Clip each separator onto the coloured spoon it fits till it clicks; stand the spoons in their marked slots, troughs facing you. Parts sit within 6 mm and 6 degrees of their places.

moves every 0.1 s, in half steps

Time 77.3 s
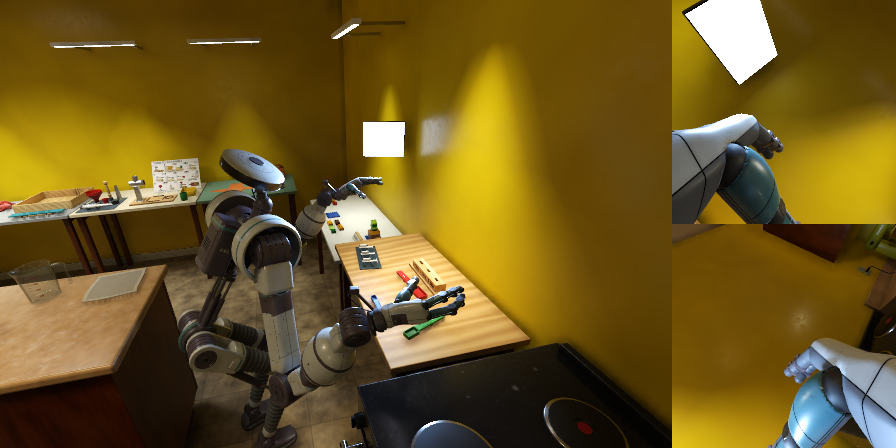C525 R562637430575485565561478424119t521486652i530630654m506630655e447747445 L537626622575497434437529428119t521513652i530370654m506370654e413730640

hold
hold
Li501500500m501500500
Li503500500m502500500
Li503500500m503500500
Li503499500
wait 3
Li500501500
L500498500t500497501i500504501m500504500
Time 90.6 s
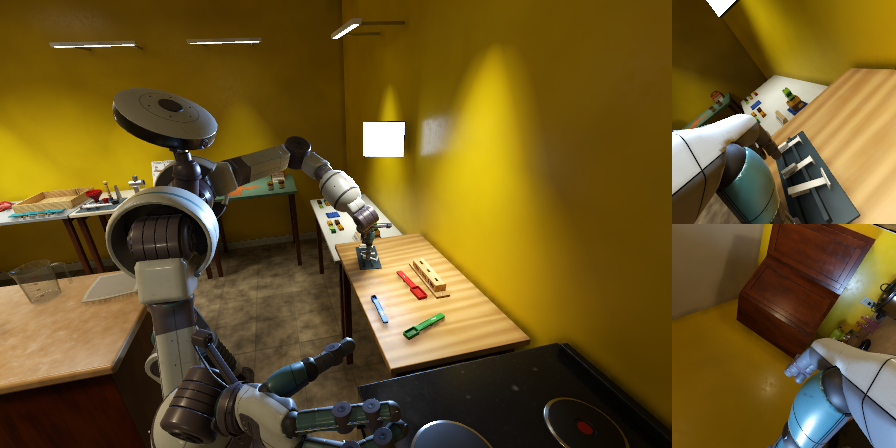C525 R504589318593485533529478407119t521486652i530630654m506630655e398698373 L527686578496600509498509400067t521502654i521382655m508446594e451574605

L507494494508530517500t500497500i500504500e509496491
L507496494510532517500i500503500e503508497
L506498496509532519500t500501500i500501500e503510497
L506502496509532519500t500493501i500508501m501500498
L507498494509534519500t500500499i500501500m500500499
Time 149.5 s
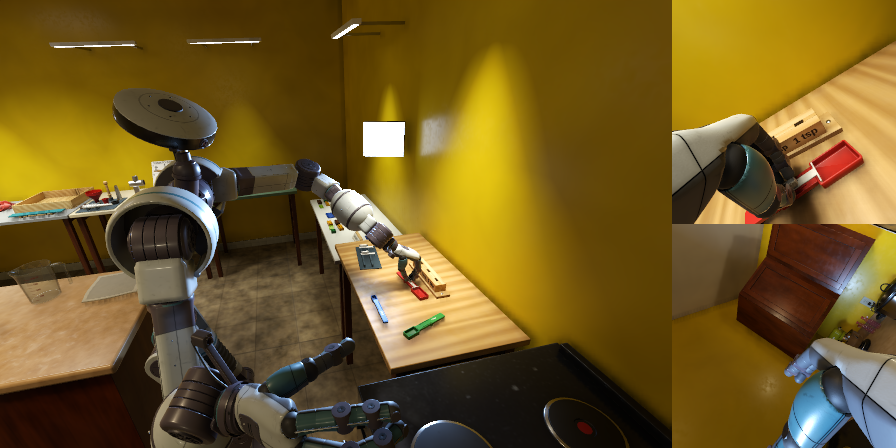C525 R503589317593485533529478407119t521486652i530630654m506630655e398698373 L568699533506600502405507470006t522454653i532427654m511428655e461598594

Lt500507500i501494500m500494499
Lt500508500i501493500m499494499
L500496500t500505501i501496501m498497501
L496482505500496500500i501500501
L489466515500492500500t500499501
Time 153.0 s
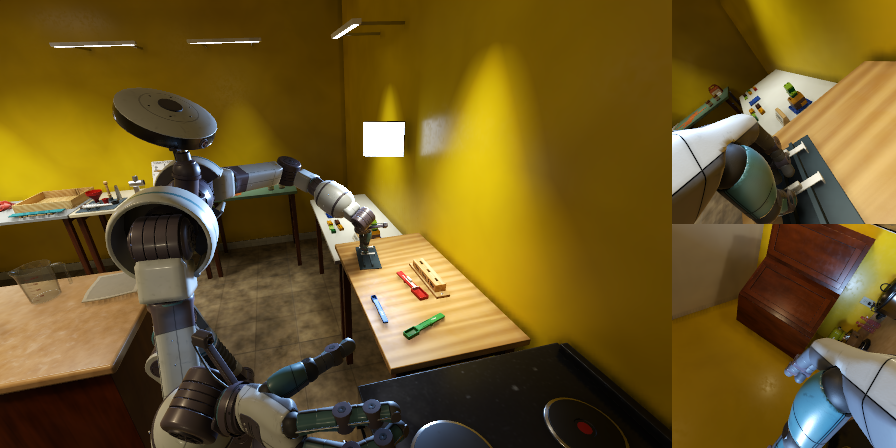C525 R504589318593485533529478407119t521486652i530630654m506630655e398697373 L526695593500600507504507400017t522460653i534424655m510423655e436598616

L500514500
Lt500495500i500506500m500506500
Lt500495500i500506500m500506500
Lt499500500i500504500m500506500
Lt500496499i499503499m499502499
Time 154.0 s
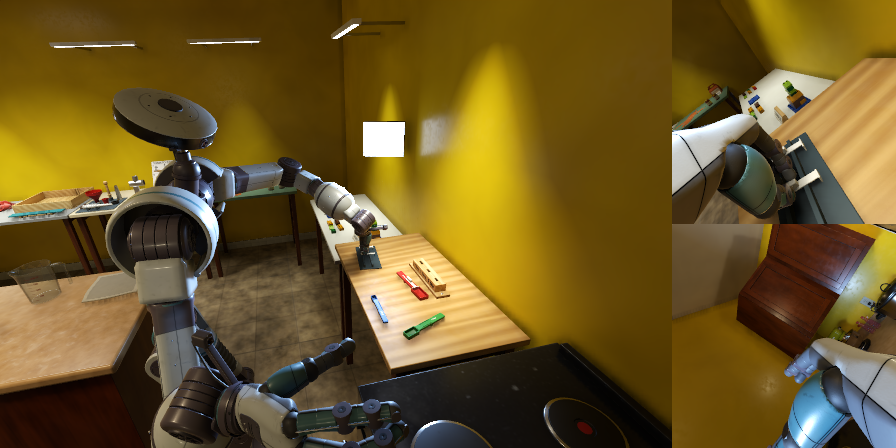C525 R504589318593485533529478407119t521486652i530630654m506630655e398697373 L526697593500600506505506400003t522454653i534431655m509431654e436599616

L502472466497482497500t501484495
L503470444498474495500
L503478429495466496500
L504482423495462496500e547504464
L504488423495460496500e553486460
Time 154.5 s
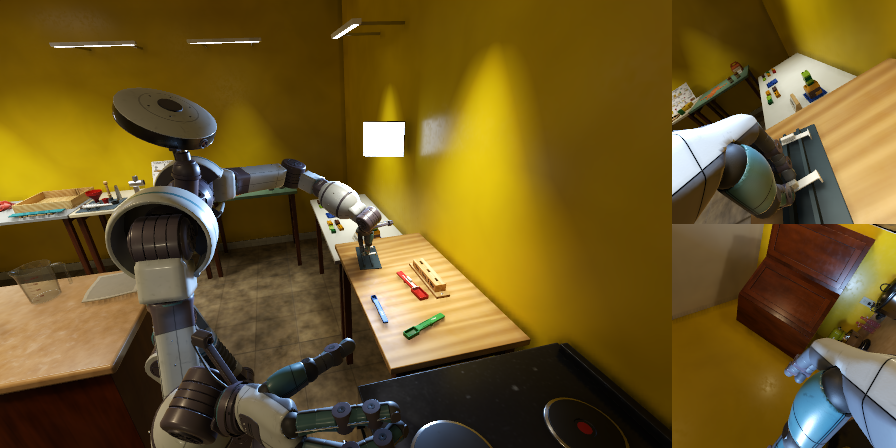C525 R504590317593485533529478407119t521486652i530630654m506630655e398697374 L526691579503600504528503404003t521454653i533431655m509431654e443600610

L504488421496462494500e557470455
L503490420494462495500e555462455
L502492422494460495500e554458452
L502496422494460495500e552460451
L504496423494460495500e544478454
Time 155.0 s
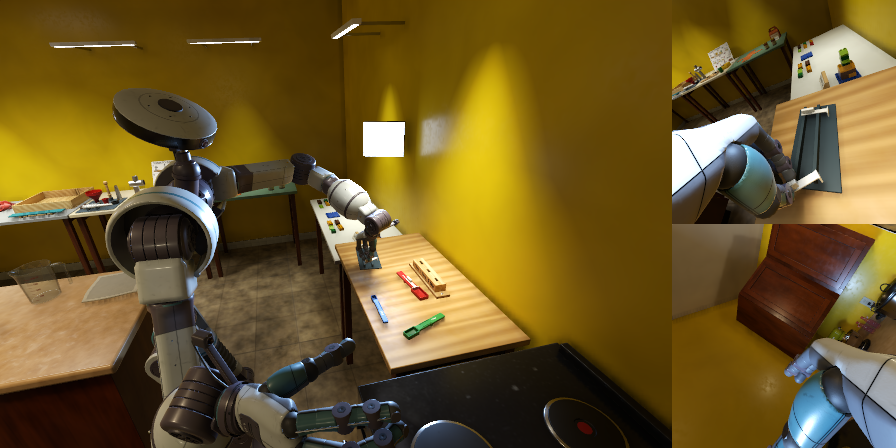C525 R504590317593485533529478407119t521486652i530630654m506630655e398698373 L527689559508600501559496419003t521454653i533431655m509431654e457591599

L504496423494460495500
L504496423494460495500
L502498422494462495500
L502500422494462495500
L502502422494462495500
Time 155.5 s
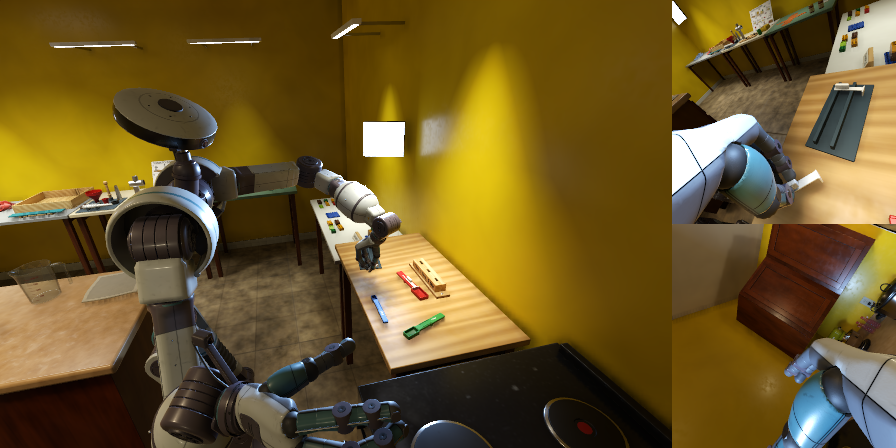C525 R504589318593485533529478407119t521486652i530630654m506630655e398697374 L528688540513599500582489444003t521454653i533431655m509431654e464594590

L502502422494462493500
L503502425494462493500
L502502422494462495500
L504504423494460495500
L502506422494460495500
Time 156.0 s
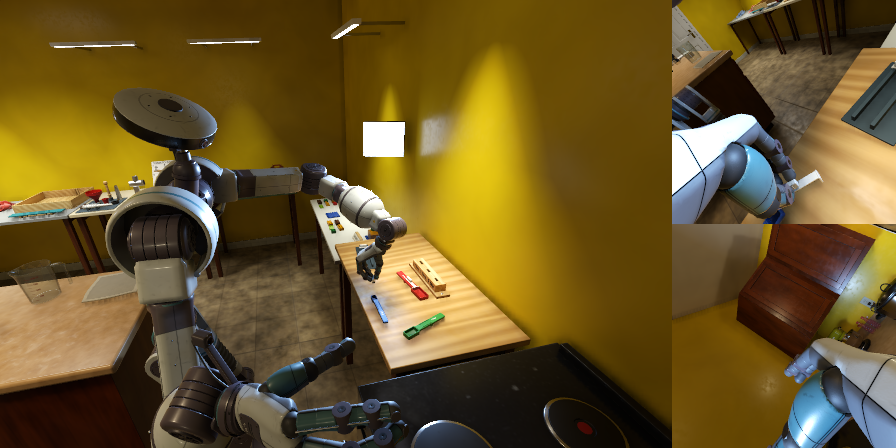C525 R504589318593485533529478407119t521486652i530630654m506630655e398697373 L528688520518598502595483476003t521454653i533431655m509431654e469599582

L504506423494462493500e514514473
L502506422494462493500
L501510424494462493500
L502514426492464494500
L503516438494470495500
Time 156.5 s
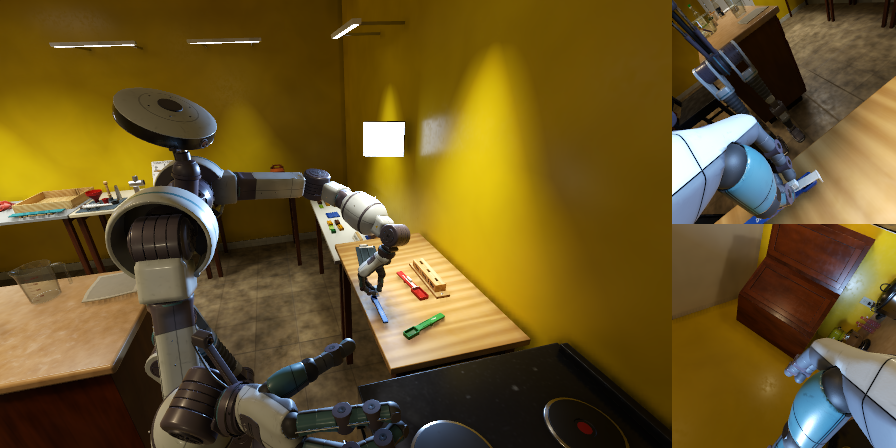C525 R504590317593485533529478407119t521486652i530630654m506630655e398697374 L529691500523597504597477510003t521454653i533431655m509431654e472604575

L502518455495478496500
L501516474497486497500
hold
L500500500
hold
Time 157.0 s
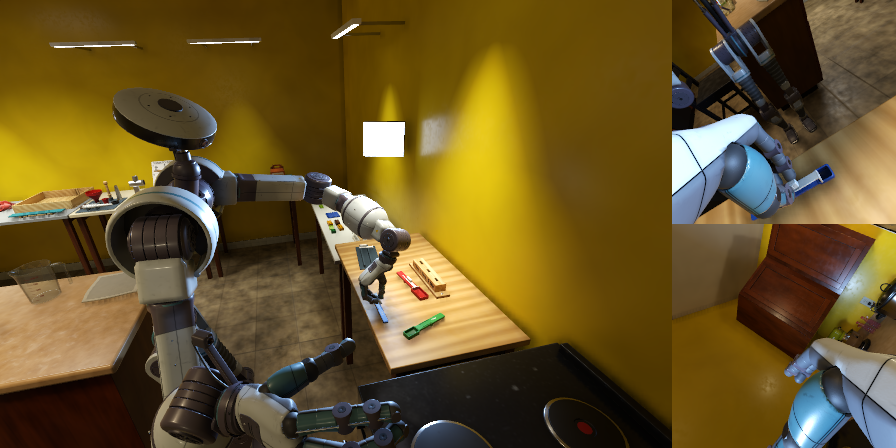C525 R504589317593485533529478407119t521486652i530630654m506630655e398697374 L529693494524597505595475521003t521454653i533431655m509431654e473607573

hold
L499506502500502500500
L497510501501502498500
L496512500501502498500
L494508499
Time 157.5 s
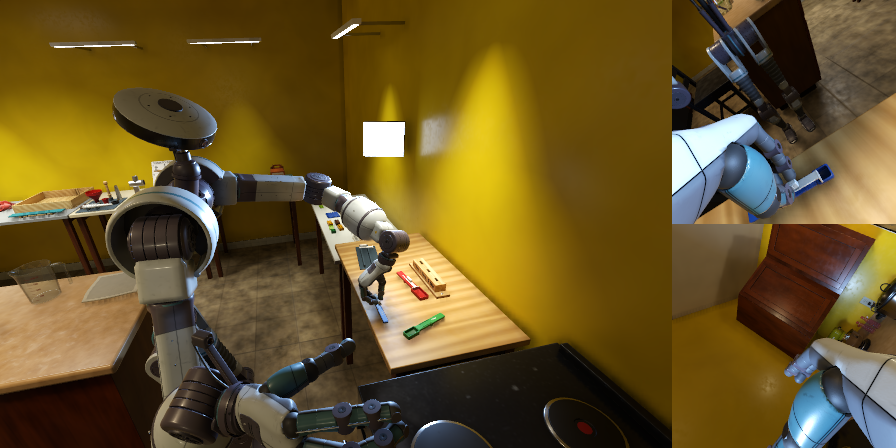C525 R504590317593485533529478407119t521486652i530630654m506630655e398697374 L529695494525597505595474520003t521454653i533431655m509431654e473608573

L492508499
L493508497
L495508498498500504500
L498506499498500510500
L506504501495500522500
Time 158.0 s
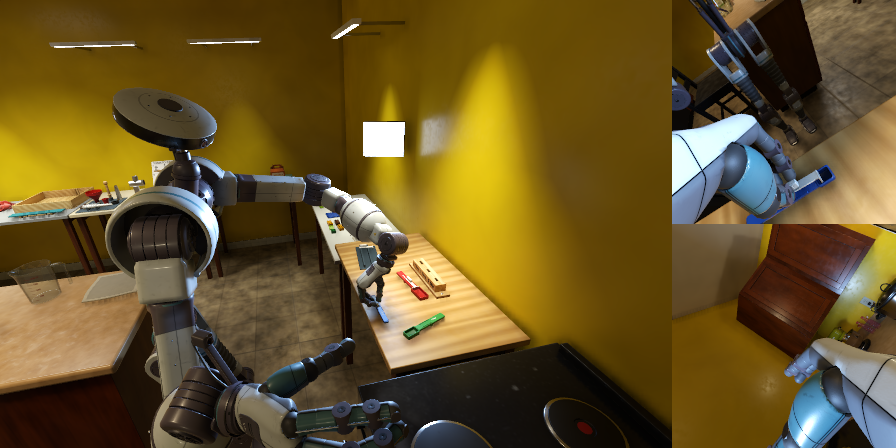C525 R504589318593485533529478407119t521486652i530630654m506630655e398697374 L527697494522597504595477520003t521454653i533431655m509431654e473609573

L517502501494500532500
L523500502492500538500
L522502501492500538500
L513502501496500524500
hold
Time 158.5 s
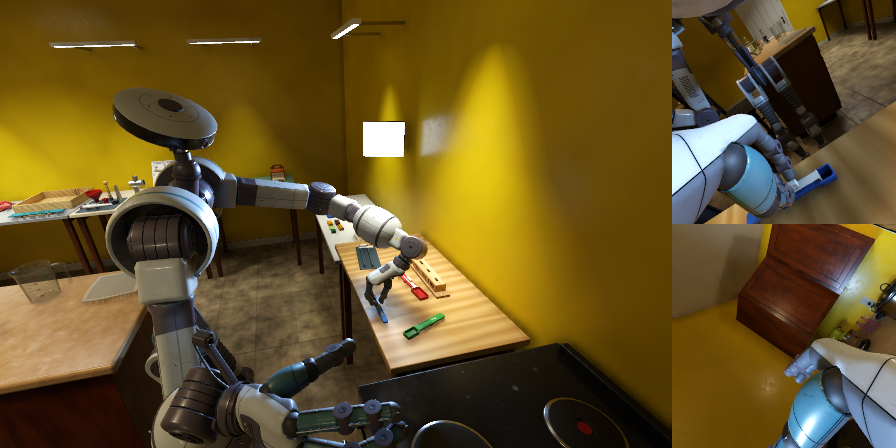C525 R504590317593485533529478407119t521486652i530630654m506630655e398697374 L530697494494600498598506521003t521454653i533431655m509431654e477615560

hold
hold
hold
L501502498t503476491i498512495m499511495
L501504498500498500500t503472489i497514494m499512494
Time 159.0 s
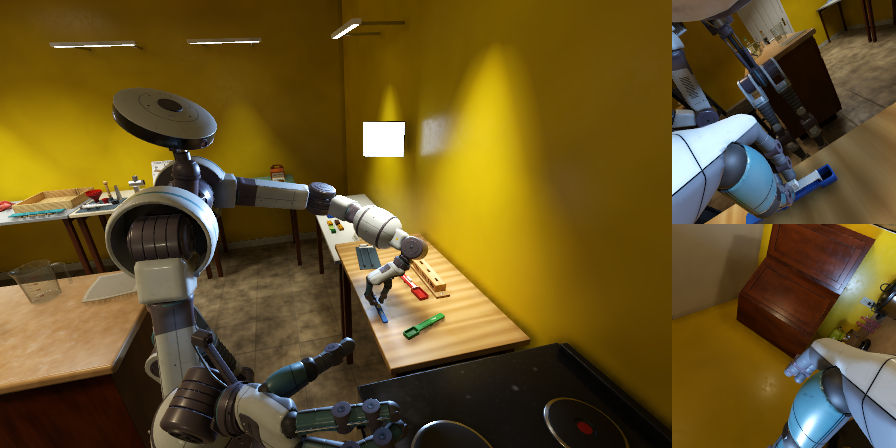C525 R504589318593485533529478407119t521486652i530630654m506630655e398697374 L530697494494600499598506521003t521454653i533431655m509431654e477614560

L501504498t503472488i497515494m499513494
L500504500
L500504500
L500508500
L500512500
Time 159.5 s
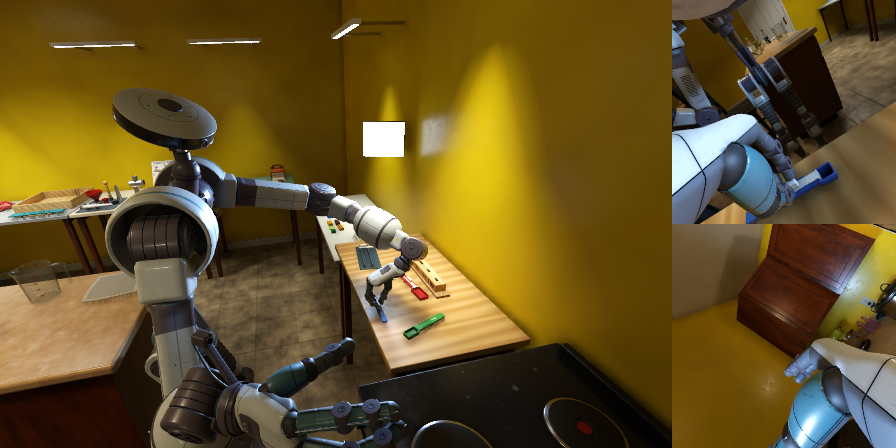C525 R504589318593485533529478407119t521486652i530630654m506630655e398697374 L530698494494600499597506521002t521453653i533432655m509431655e477615560

L500516500
L500522500
L500528500
hold
hold
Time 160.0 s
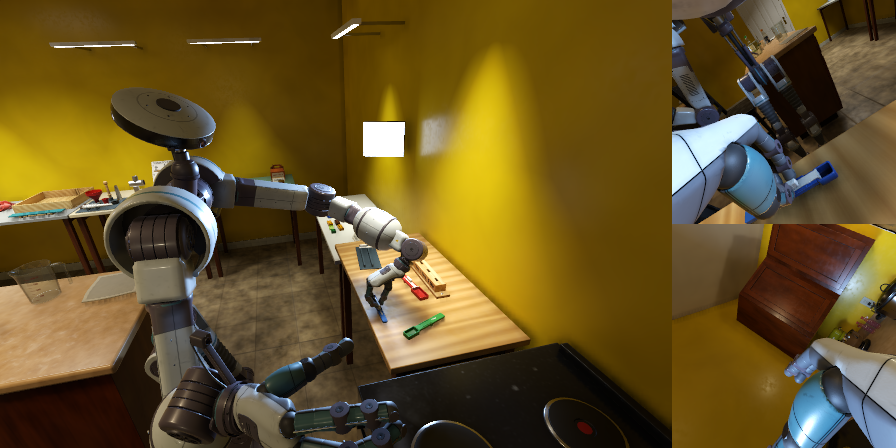C525 R503589318593485533529478407119t521486652i530630654m506630655e398697374 L530699494494600499597506521002t521453652i533432654m509431654e477615559

L500514500
L500504500
L500496500
L500490500
L500486500m499514493
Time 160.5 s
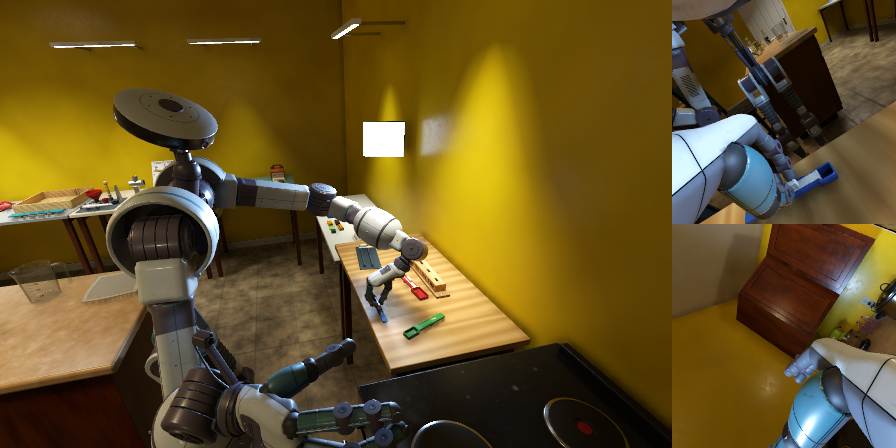C525 R504590318593485533529478407119t521486652i530630654m506630655e398698373 L530698494494600499597506521002t521454652i533432655m509431654e477615560

L500484500
L500490500
hold
hold
hold
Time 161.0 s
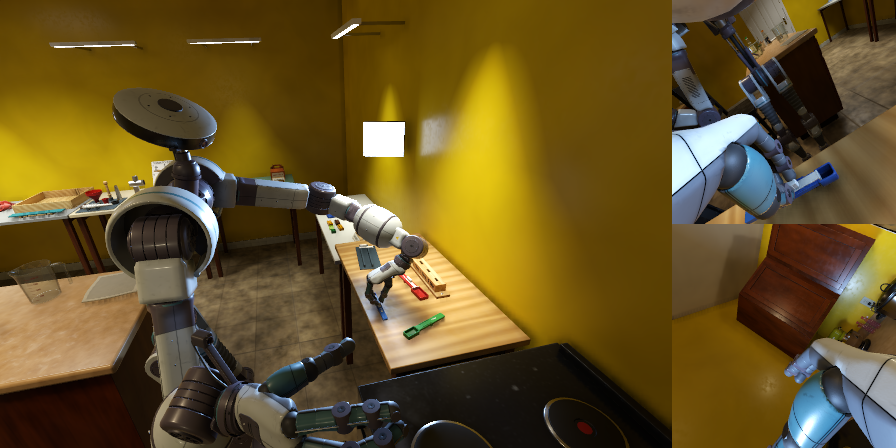C525 R504589318593485533529478407119t521486652i530630654m506630655e398697373 L530696494494600499597506521002t521454652i533432654m510431654e477614560

hold
L498508499t503476491i498513495m498512494
L500516500t502482494i498509497m499509496
L499518502t501494498i499503499m500503499
L500512500t500500499i499500500m501500500
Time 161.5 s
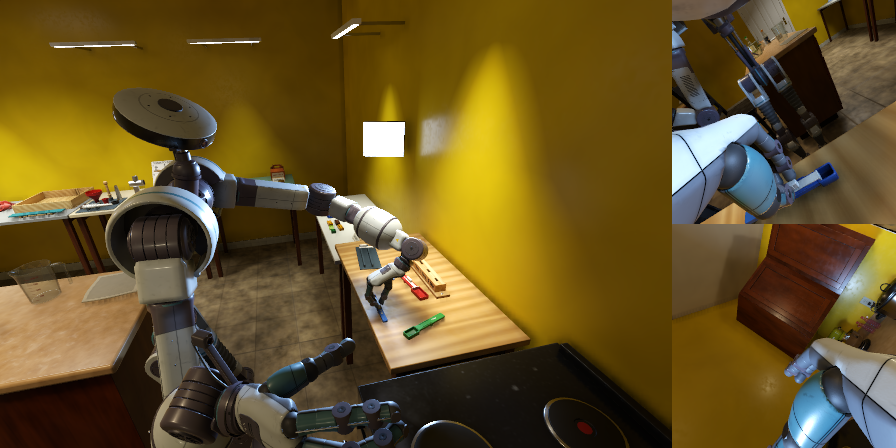C525 R504589317593485533529478407119t521486652i530630654m506630655e398697373 L530698494494600499597506521004t521455653i533431655m510431655e477615560

L500506500t500500499i500499500m500499500
Lt500500499
Li500499500m500499500
Lt500502500i500497500m500497500
Lt500505501i500492500m500492500
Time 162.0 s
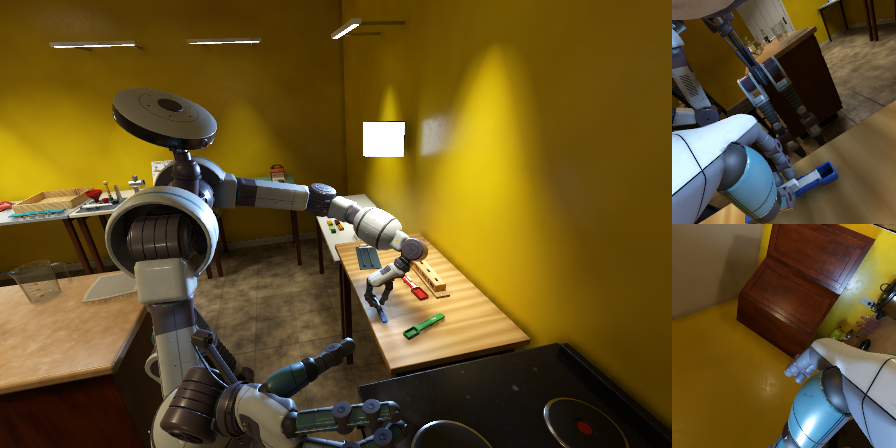C525 R504589317593485533529478407119t521486652i530630654m506630655e398697373 L530699494494600499597506521009t521457652i533429655m510428655e477615559

Lt500506501i500493500m499494500
L499500502t500503501i500496500
L499486508500504500500
L498470519500508500500t500499500
L498458543500518500500
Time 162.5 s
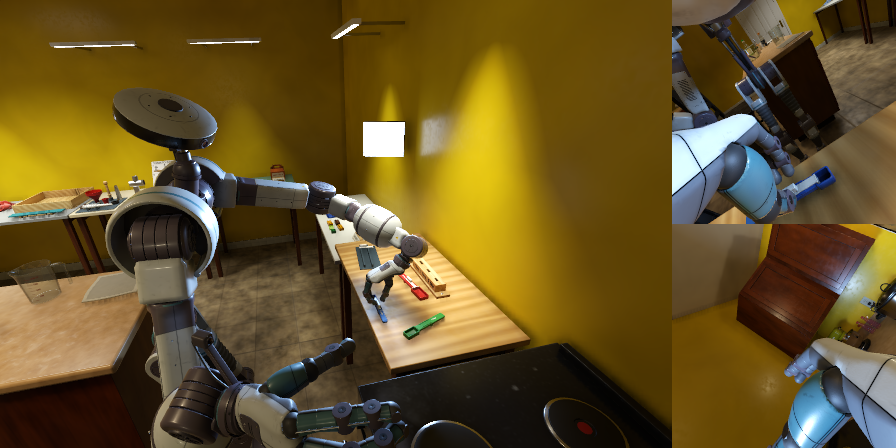C525 R504589317593485533529478407119t521486652i530630654m506630655e398697373 L530695496494600499598506518018t521461653i533423655m509423655e477614561

L497460566500528500500e499452532
L495466585502536501500e500434535
L495472590502540501500e501418531
L496478592502540501500e498420530
L496482592500540500500e494424528
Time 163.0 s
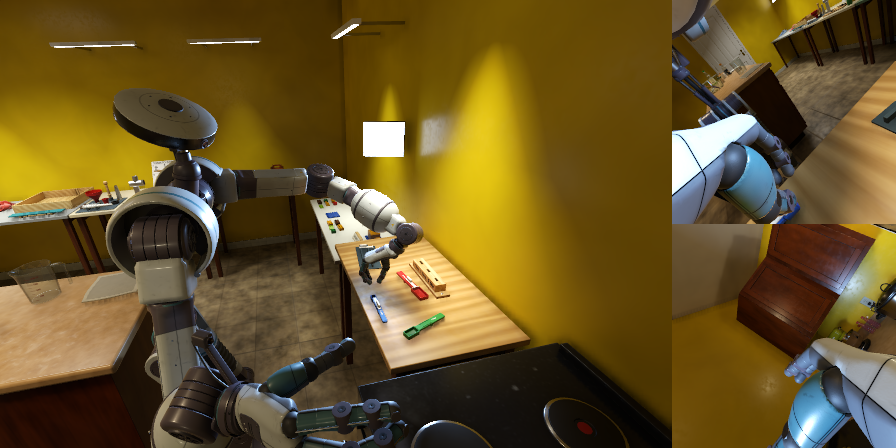C525 R504589317593485533529478407119t521486652i530630654m506630655e398698373 L529687518495600501599506486017t521461653i533423655m509423655e477598570

L494486592502540501500e488442532
L495490594502540501500e484460537
L494494592502540501500
L496492592502540501500
L496492592502540501500
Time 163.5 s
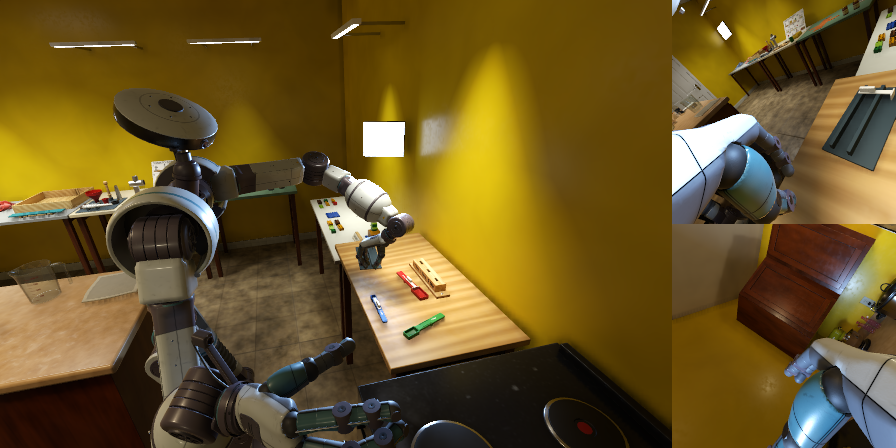C525 R504589318593485533529478407119t521486652i530630654m506630655e398698373 L528685542495600503588506452017t521461653i533423655m509423655e472587580

L494496592502540501500
L494496592501540498500
L494498592501538498500
L496498592503538499500e464470545
L494500592502540501500e463472543
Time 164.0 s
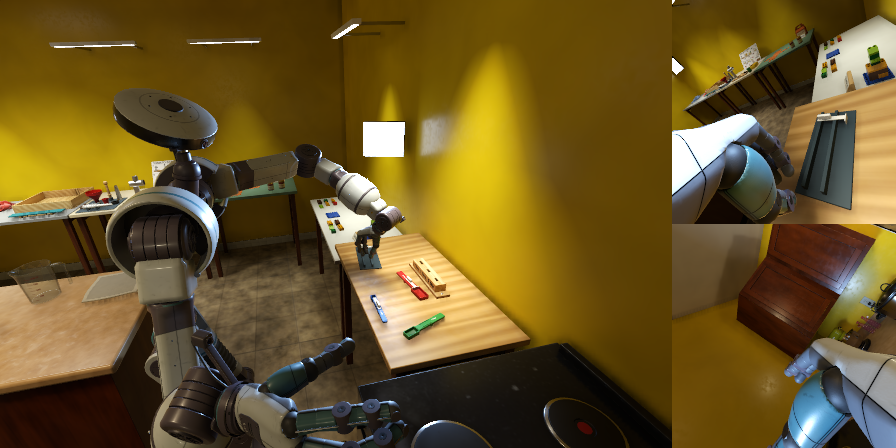C525 R504589318593485533529478407119t521486652i530630654m506630655e398698373 L527684565496600505566506425017t521461653i533423655m509423655e463581592

L497500591502540501500e458474545
L494502592500540500500e450488552
L494504592501540498500e446494557
L494506593501538498500
L494506593501538498500
